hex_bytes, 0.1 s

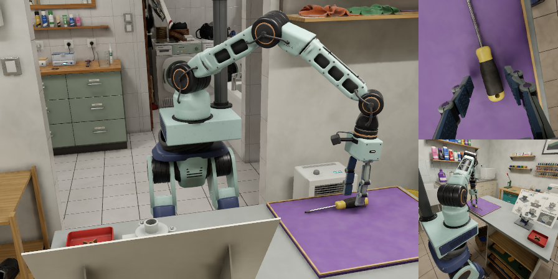R 422 581 1115, -8 100 -2, -21 0 98, 58. Base. Camera 636, -1 34 94, 100 2 0

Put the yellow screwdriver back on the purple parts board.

85784F70F85B7927F8854800800800
